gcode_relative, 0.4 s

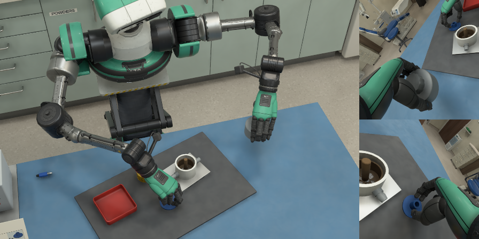R 637 5 896, 0 1 -100, 69 72 1, 28, tips 15 26 124, 24 69 126, 6 68 125, -10 41 63, -22 40 56. L 519 337 1014, 0 -1 -100, -89 46 -1, 79, tips 15 1 125, 21 -97 127, 4 -89 126, -12 -92 122, -27 -93 108. Base. Camera 1546 -167 2294, -65 15 -74, 24 97 -1

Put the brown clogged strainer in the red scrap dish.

T1 G91 G1 X-8.1 Y5.6 Z66.3 A0.0 B0.0 C0.0 S28.3
T1 M100 (ring) 0.0 -1.6 1.2
T1 M100 (little) 0.1 -0.4 1.3
T2 G91 G1 X0.0 Y0.0 Z0.0 A0.0 B0.0 C0.0 S64.1
